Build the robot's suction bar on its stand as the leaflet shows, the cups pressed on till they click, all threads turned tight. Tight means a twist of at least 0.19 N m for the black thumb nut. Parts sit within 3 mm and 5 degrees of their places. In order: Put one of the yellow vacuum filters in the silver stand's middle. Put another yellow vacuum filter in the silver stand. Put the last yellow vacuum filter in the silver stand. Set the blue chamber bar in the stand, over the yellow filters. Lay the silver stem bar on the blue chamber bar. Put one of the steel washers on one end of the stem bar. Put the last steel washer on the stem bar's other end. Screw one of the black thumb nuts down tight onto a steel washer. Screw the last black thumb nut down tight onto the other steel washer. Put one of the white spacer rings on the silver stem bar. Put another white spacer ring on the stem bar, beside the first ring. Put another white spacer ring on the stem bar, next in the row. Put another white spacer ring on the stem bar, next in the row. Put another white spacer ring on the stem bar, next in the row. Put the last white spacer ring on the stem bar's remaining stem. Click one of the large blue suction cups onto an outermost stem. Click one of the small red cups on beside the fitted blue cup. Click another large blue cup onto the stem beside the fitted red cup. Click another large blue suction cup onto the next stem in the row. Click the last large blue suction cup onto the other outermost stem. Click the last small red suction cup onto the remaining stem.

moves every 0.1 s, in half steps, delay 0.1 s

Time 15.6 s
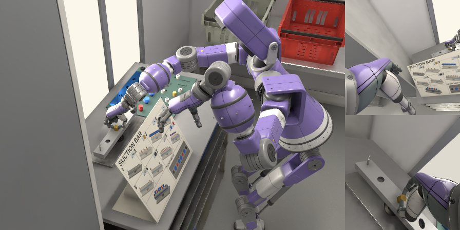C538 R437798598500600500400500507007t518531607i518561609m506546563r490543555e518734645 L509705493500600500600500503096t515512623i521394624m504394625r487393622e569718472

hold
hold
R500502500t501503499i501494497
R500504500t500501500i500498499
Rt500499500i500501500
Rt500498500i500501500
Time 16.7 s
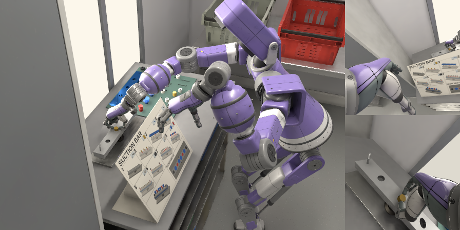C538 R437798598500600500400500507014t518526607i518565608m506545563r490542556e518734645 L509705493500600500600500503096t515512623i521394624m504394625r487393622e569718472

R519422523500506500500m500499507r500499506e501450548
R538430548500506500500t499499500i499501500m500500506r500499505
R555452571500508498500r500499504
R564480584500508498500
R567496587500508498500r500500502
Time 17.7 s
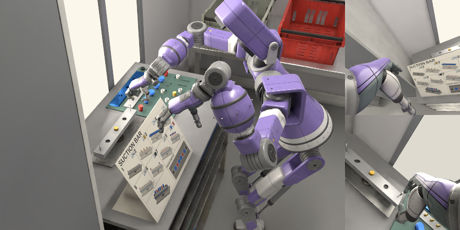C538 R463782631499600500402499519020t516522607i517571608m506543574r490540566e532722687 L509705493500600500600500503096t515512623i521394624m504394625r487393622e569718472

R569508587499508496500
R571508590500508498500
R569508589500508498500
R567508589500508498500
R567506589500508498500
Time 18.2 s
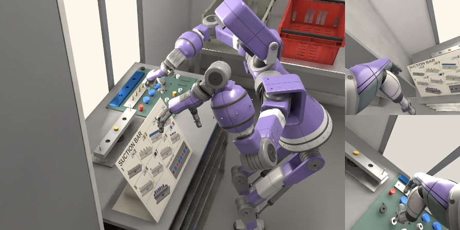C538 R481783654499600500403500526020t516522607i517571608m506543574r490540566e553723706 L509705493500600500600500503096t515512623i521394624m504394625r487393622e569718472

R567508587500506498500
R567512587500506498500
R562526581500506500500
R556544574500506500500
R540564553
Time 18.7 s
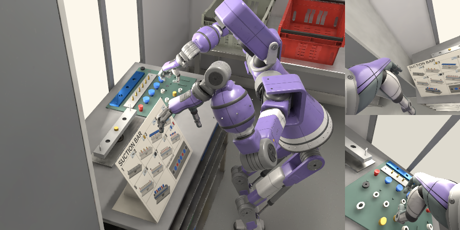C538 R499787678500600500405500532020t516522607i517571608m506543574r490540566e580724717 L509705493500600500600500503096t515512623i521394624m504394625r487393622e569718472

R525574533
R511562515500502500500
R503540503
R500522500
R500512500
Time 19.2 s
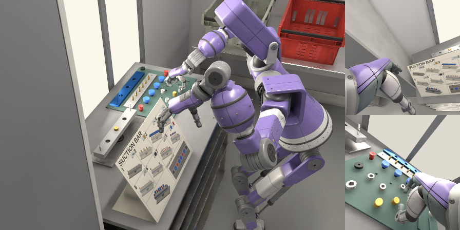C538 R505802686500600500406500534020t516522607i517571608m506543574r490540566e586725718 L509705493500600500600500503096t515512623i521394624m504394625r487393622e569718472

R500506500
hold
hold
hold
hold
R495514497
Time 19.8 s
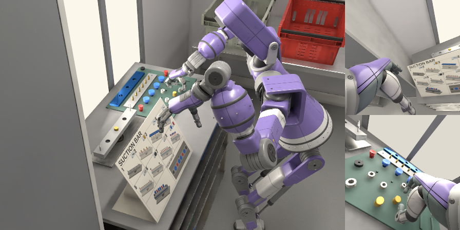C538 R505804686500600500406500534020t516522607i517571608m506543574r490540566e585725718 L509705493500600500600500503096t515512623i521394624m504394625r487393622e569718472

R491528496t501503500i501497500
R493534496t501505500i501495500
R496530499i501495500
R498518500i500495500
Rt500502500i500495500
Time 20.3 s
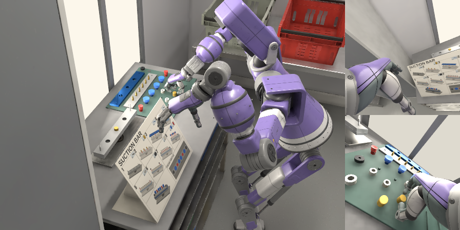C538 R503811685500600500406500534013t517526607i518566608m506543574r490540566e581727717 L509705493500600500600500503096t515512623i521394624m504394625r487393622e569718472

Ri500495500
Rt501503500i501495500
Rt501503500i501495500
Rt500501500i500499500
Rt500501499i500498498r500500499
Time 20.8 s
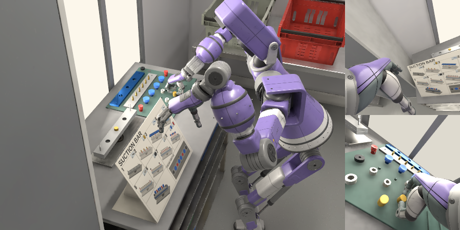C538 R503811685500600500406500534008t518529607i518561609m506543574r490540566e580727717 L509705493500600500600500503096t515512623i521394624m504394625r487393622e569718472

Rt500504498i501495497m500500497r500500497
Rt500505497i501494496
Ri501494497m500500497r500500497
R500496500t500505498i501492497m500500497r500500497
R500478500m500500497
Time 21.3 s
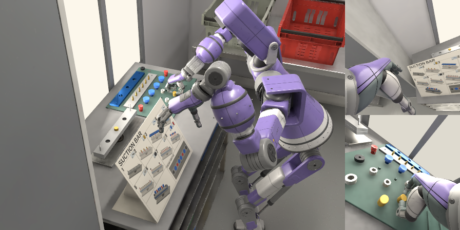C538 R503811685500600500406500534006t518531606i518561608m506544570r490540562e580727717 L509705493500600500600500503096t515512623i521394624m504394625r487393622e569718472

R500456500m500500497r500500497
R495430495m500500497
R489412487m500500497r500501497
R471414468
R452428445m500501497r500501498e438490491
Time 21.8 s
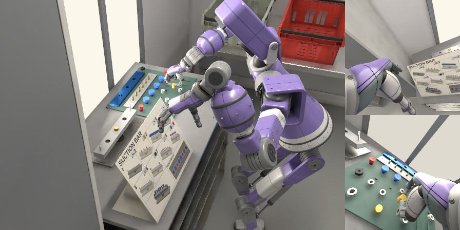C538 R502794683499600500406499534006t518531607i518561609m506544566r490541558e584725718 L509705493500600500600500503096t515512623i521394624m504394625r487393622e569718472

R438456427
R427474420
R426490416500500498500r500501499
R425490413
R425492411
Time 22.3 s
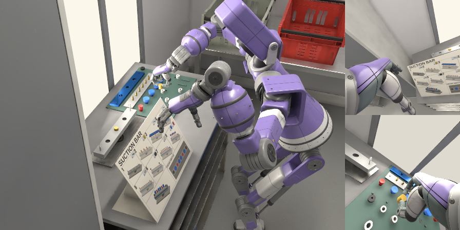C538 R484785663500600500406501534007t518531607i518561609m506545563r490542556e561723711 L509705493500600500600500503096t515512623i521394624m504394625r487393622e569718472

R425492413
R425492413e415496428
R428492416e424494424
R426492414e428498416
R426494414e434502409
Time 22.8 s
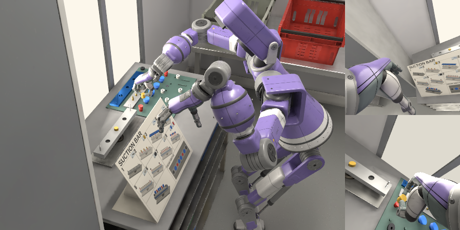C538 R464783640501600500406501534007t518531607i518561609m506545563r490543556e536722692 L509705493500600500600500503096t515512623i521394624m504394625r487393622e569718472

R426496416e444504408
R428504416e452508404
R443532432e463522415
R460556455e477532435
R479556478
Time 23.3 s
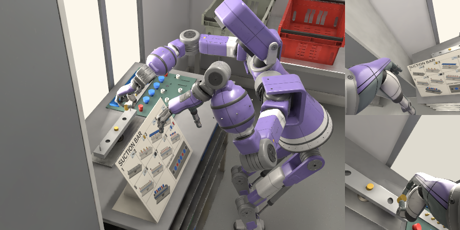C538 R446787619501600500406501534007t518531607i518561609m506545563r490543556e522725667 L509705493500600500600500503096t515512623i521394624m504394625r487393622e569718472

R493538496
R500526502
R500516502
hold
hold
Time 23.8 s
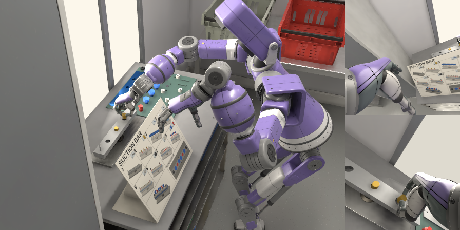C538 R445795617500600500406500534007t518531607i518561609m506545563r490543556e520730662 L509705493500600500600500503096t515512623i521394624m504394625r487393622e569718472

hold
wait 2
R500508500
R500514500
R500518500
R498518500
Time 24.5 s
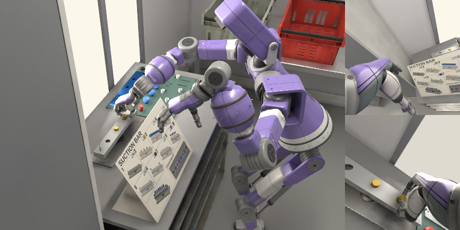C538 R445797618500600500406500534007t518531607i518561609m506545563r490543556e521731662 L509705493500600500600500503096t515512623i521394624m504394625r487393622e569718472

hold
R500504500
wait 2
R500502500t500502499i501496498
R500504500t501500500i500499500
Rt500499500i500501500
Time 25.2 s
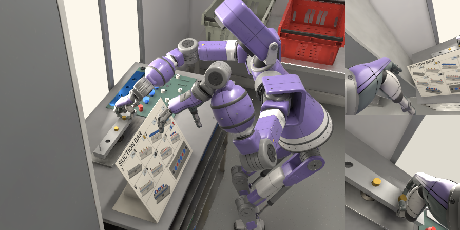C538 R444799618500600500406500534007t518531607i518561609m506545563r490543556e521733661 L509705493500600500600500503096t515512623i521394624m504394625r487393622e569718472

Rt500498500i500502500
Rt500497500i500502500
R500498500t499497500i499503500
R500480500t499493500i499509499m500499504r500499504
R501458502t499496500m500500506r500499505
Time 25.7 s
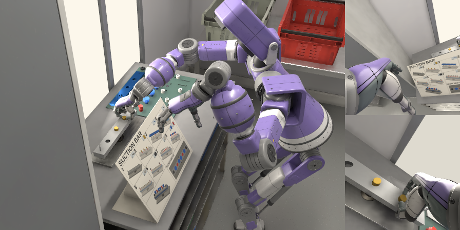C538 R444799618500600500406500534011t518527607i518564609m506545563r490543556e521733661 L509705493500600500600500503096t515512623i521394624m504394625r487393622e569718472

R510436509t500498499i500504499m500500506r500499505
R522424520t500499499i500502500m500500506r500499505e509454539
R544432538500502500500m500499505r500499505e518454560
R565452555
R576480566500502498500m500500502
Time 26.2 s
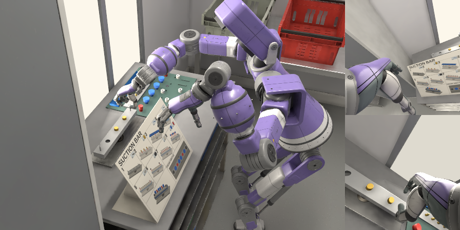C538 R449784622499600500406499535020t517523606i517572608m506544572r490541564e523724670 L509705493500600500600500503096t515512623i521394624m504394625r487393622e569718472

R579498571500502498500r500500501
R583508574500504498500
R583510572e565498580
R582510570e567494572
R582510570500502498500
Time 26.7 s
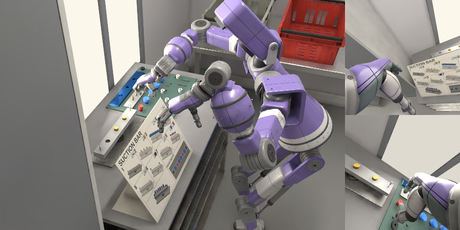C538 R471782640499600500407499537020t517522606i517572608m506544574r490540566e537722693 L509705493500600500600500503096t515512623i521394624m504394625r487393622e569718472

R583510572
R583508574500502498500
R582512570499504498500
R582516570
R576530566500502498500
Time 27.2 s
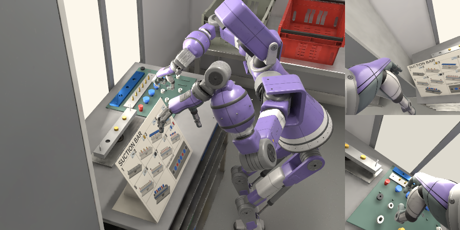C538 R493784659499600500408499539020t517522606i517572608m506544574r490540566e560723711 L509705493500600500600500503096t515512623i521394624m504394625r487393622e569718472

R568548560
R546566540
R529576526
R512560511
R503540503
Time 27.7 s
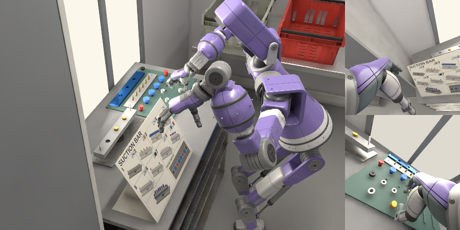C538 R508798673500600500408500539020t517522606i517572608m506544574r490540566e579726717 L509705493500600500600500503096t515512623i521394624m504394625r487393622e569718472

R502522500
R500512500
hold
hold
R500500500
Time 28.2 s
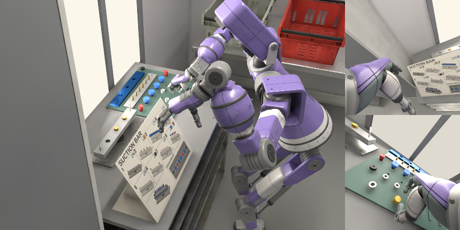C538 R508804673500600500408500539020t517522606i517572608m506544574r490540566e577727717 L509705493500600500600500503096t515512623i521394624m504394625r487393622e569718472

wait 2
R494514499e484496496
R490528498t500503500i500497500e477500494
R490532498t500505500i500495500e477508492
R497530497i500495500
R500518500i501495500
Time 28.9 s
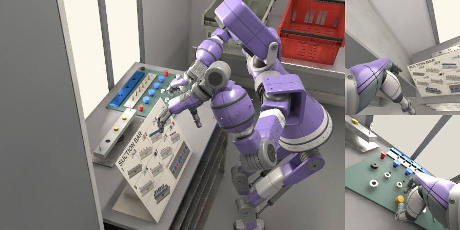C538 R507809673500600500408500539017t517525606i517569608m506544574r490540566e574728716 L509705493500600500600500503096t515512623i521394624m504394625r487393622e569718472

R500506500i501495500
Rt500501500i500495500
Rt500502500i500495500
Rt500503500i500495500
Rt500504500i500497500
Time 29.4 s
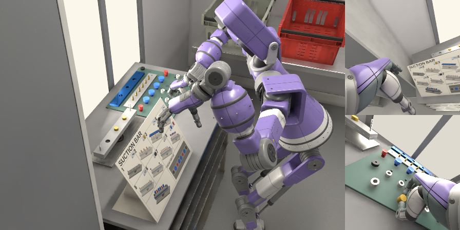C538 R507811672500600500408500539009t517528606i518562608m507544574r490540566e573729715 L509705493500600500600500503096t515512623i521394624m504394625r487393622e569718472

Rt500501499i500498498
Rt501503498i501496497m500500498r500500498
Rt501505497i501494496m500500497r500500497
Rt501505498m500500497
R500498500t500505498i501493497m500500497r500500497
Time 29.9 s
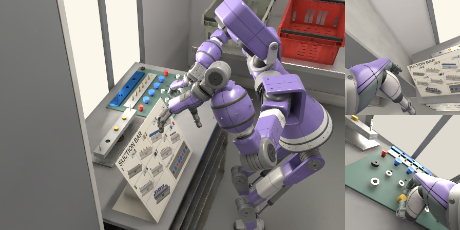C538 R507811672500600500408500539007t518531606i518561608m507544572r490540564e573729715 L509705493500600500600500503096t515512623i521394624m504394625r487393622e569718472

R500482500m500500497r500500497
R500460500500502500500m500500497
R498436500500506500500m500500497r500500497
R490418500500510500500
R472412497500514500500m500500497r500501497
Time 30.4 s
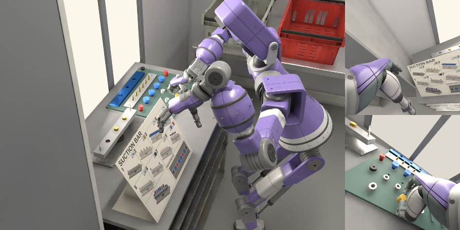C538 R507803673500600500409500541006t518531606i518561608m507544568r490540560e575727716 L509705493500600500600500503096t515512623i521394624m504394625r487393622e569718472

R450416496500516500500
R426438492500518500500m500500497r500501498
R406458489500518500500e414486466
R398478489500518498500e409488459
R395484491500518500500m500501499r500501499e411492451
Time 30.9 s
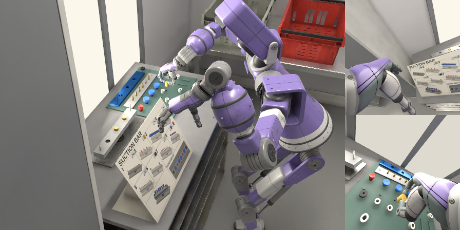C538 R491785671500600500416500554006t518531606i518561608m507544564r490542557e564723712 L509705493500600500600500503096t515512623i521394624m504394625r487393622e569718472

R397490491502518500500e414494446
R393488490501520502500e418496441
R395488491501520502500e425498436
R400490490500518502500e430500431
R405494491500514502500e435502428
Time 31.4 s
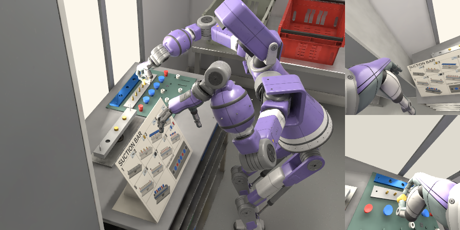C538 R463781668501600500427501568007t518531606i518561608m507545563r490543556e541721697 L509705493500600500600500503096t515512623i521394624m504394625r487393622e569718472

R418496492502512500500
R443504496
R471514499501502502500
R489512501
hold
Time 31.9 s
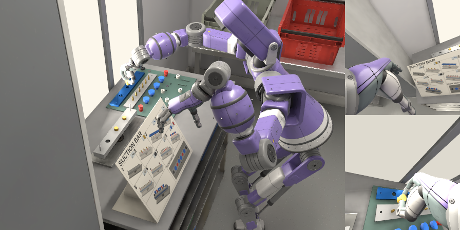C538 R445781667501600500433501575007t518531606i518561608m507545563r490543556e529723682 L509705493500600500600500503096t515512623i521394624m504394625r487393622e569718472

hold
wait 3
R500500502
hold
hold
hold
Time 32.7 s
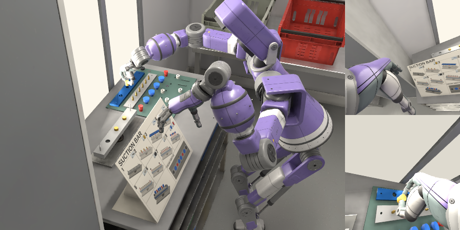C538 R445782667500600500433500575007t518531606i518561608m507545563r490543556e529723682 L509705493500600500600500503096t515512623i521394624m504394625r487393622e569718472

B500500503
B500500514
Rt499504498i502492496 B500499529
B499499544
B499499556
B499499565
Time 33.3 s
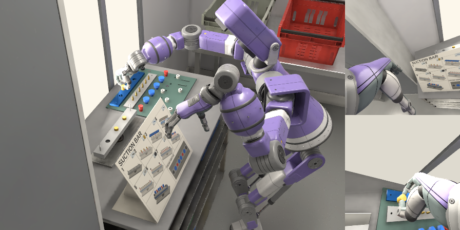C538 R439782654500600500428500569007t517532606i518561608m507545563r490543556e522723675 L517705485500600500599500511096t515512623i521394624m504394625r487393622e579718469

B500499570
B500499573
B500499571
B499499567
B499499558
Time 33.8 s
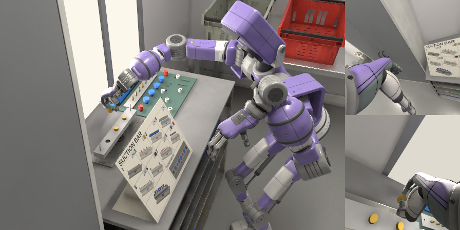C538 R430782607500600500412500548006t517532606i519561608m507545563r490543556e504723649 L549705464500600500593500536096t515512623i521394624m504394625r487393622e612718464

B500499549
B500500533
B500500520
hold
hold
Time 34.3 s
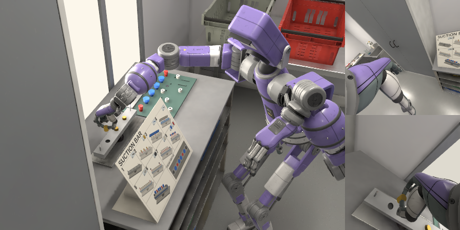C538 R430782578500600500406500534006t517532606i519561608m507545563r490543556e497723631 L570705456500600500587500550096t515512623i521394624m504394625r487393622e633718466

hold
hold
hold
hold
hold
R500512500
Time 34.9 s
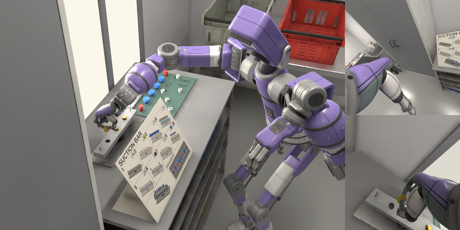C538 R430782578500600500406500534006t517532606i519561608m507545563r490543556e497723631 L570705456500600500587500550096t515512623i521394624m504394625r487393622e633718466

R501524499
R500530497
R499530499
R500530500
R501528499
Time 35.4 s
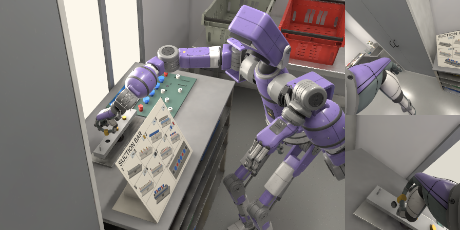C538 R430787578500600500406500534006t517532606i519561608m507545563r490543556e497726631 L570705456500600500587500550096t515512623i521394624m504394625r487393622e633718466

R501524499
R501518499
R499514499
R499510499
R500506500
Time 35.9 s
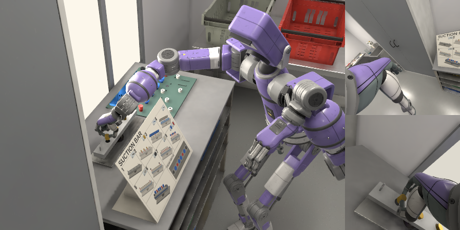C538 R430793578500600500406500534006t517532606i519561608m507545563r490543556e497729629 L570705456500600500587500550096t515512623i521394624m504394625r487393622e633718466

hold
hold
hold
hold
R500506500
R500512503
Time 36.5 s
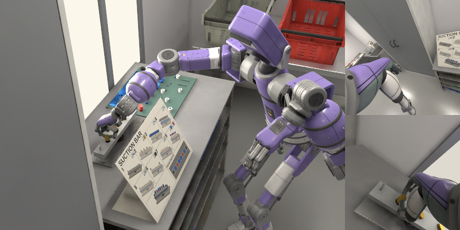C538 R430794578500600500406500534006t517532606i519561608m507545563r490543556e497729629 L570705456500600500587500550096t515512623i521394624m504394625r487393622e633718466

R500516503
R499516504
R500518503t501503498
R500516500
R500510500
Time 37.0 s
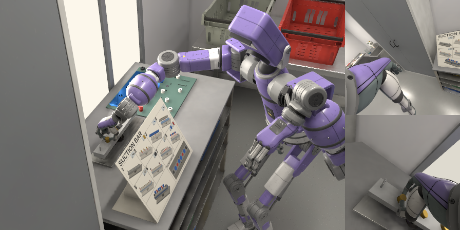C538 R430799578500600500406500534007t518531606i519561608m507545563r490543556e498731629 L570705456500600500587500550096t515512623i521394624m504394625r487393622e633718466

hold
R500500500
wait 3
R500502500t500502499i500496498
Rt499500500i500499500
R500502500t500499500i500501500
